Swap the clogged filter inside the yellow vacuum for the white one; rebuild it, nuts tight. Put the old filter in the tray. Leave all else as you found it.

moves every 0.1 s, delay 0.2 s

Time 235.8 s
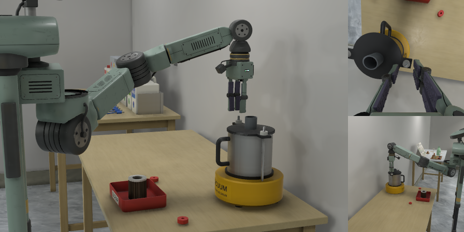C510 R552561656500600500454500589037e468532644

R464513468
R460521464499502500500e457505518
R459522463499502500500e460503514
R462522461
R463524458499501501500
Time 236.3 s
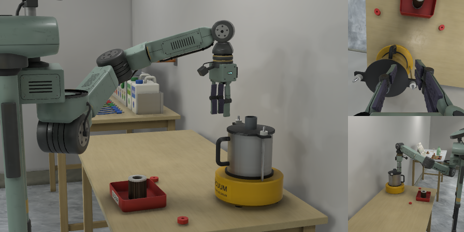C510 R536564641501600501456500590044e452531650

R467523456
R471523455499502501500
R474523451
R478523451
R481524449499501500500
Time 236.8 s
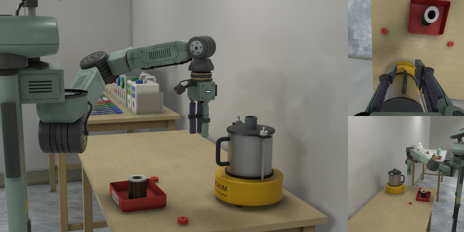C510 R519576619500600501458499591044e438533654

R484526450499502500500e511499498
R486531452e516499497
R488536456499501501500e519503499
R490544463499501500500e522509499
R491549471499502500500e521513500
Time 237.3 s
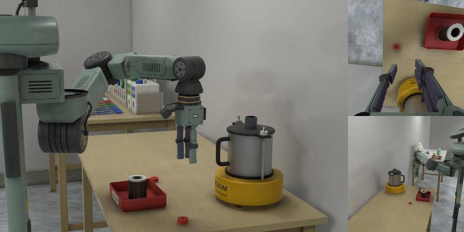C510 R510590594500600501460499592044e441533654

R494552481e519518502
R497549488499501500500e516520503
R498539494499501500500e511516502
R499525498
R500511500
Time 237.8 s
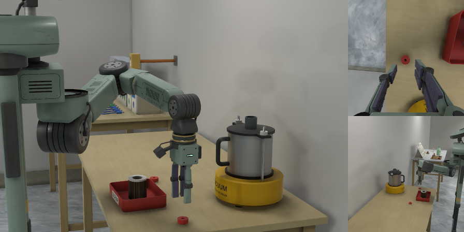C510 R506617582500600500463500593044e453541654

hold
hold
hold
hold
R500505500
R500511500
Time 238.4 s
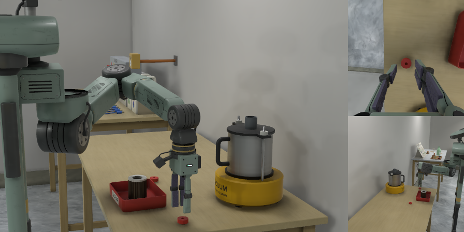C510 R506619582500600500463500593044e454543654

R500517500
R500519500
R500516500
R500512500
R499506500
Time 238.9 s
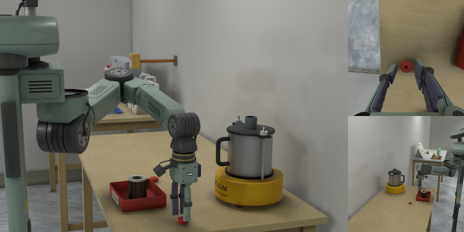C510 R506626582500600500463500593044e455545654

R500502500
hold
R500500500500500500480
hold
hold
hold
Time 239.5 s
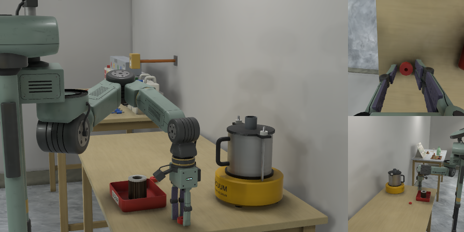C510 R506629582500600500463500593042e456547655

hold
hold
hold
hold
R500494500500499500500
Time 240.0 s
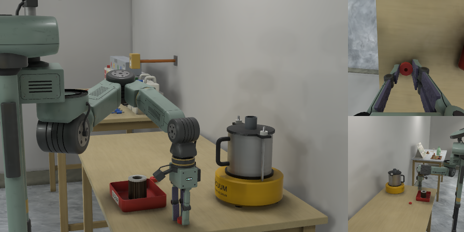C510 R506629582500600500463500593029e456547655

R500487500500495500500
R501479501500481500500
R503472502500466500500
R506467503500454500500
R509464504500448500500e495486497
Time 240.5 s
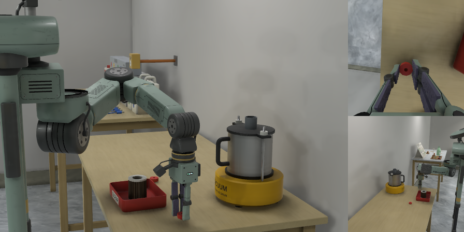C510 R506624582500600500452500588029e455544654

R514463507500445500500e497494499
R517465509500444500500e500500500
R521468511500444500500e503495497
R524471512500445500500e507498497
R527472514500445500500e510500497
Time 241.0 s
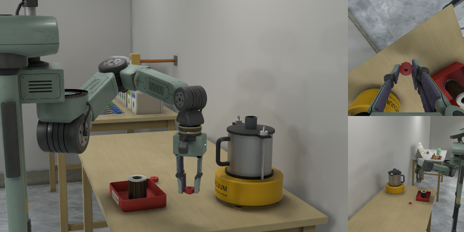C510 R512606585500600500401500517029e452538653

R527475514500445500500e510497495
R528476514500444500500e510490492
R528475514501444500500e511492493
R528475514501445500500e511488491
R528475515501445499500e513493492
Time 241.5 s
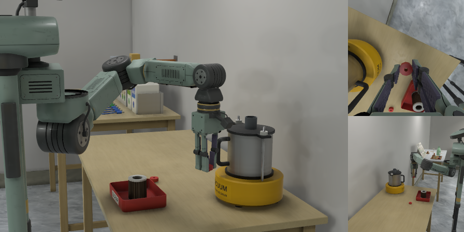C510 R526590593499600499439499421029e458535650

R528475515501444499500e512490490
R528475514500445499500e514492490
R527475514500445500500e515491489
R528475514500444500500e514486486
R528475515501445500500e517491486
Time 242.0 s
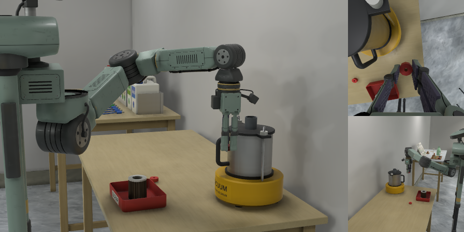C510 R539578600500600500522500402029e463531646

R528475514501445500500e518492485
R527476514501446499500e516487482
R527476514501446499500e516485480
R527477514501448499500e520495482
R527482514500449500500e522498482
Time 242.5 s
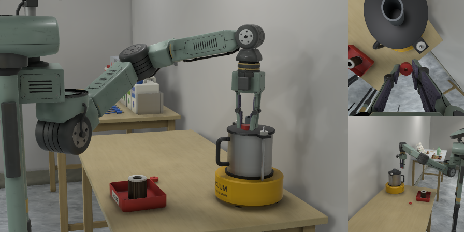C510 R554565607499600500594501465029e472525638

R522497511500455500500
R515509508501463500500
R508515504501472499500
R504513502500479499500
R501508500500489500500
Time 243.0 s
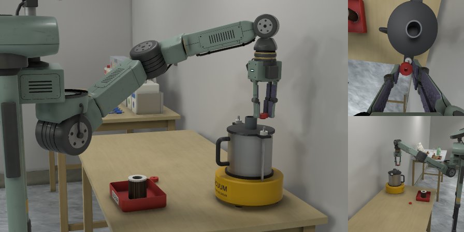C510 R565560613499600500589501546029e481524630

hold
R500501500500500500500
hold
hold
R499501500
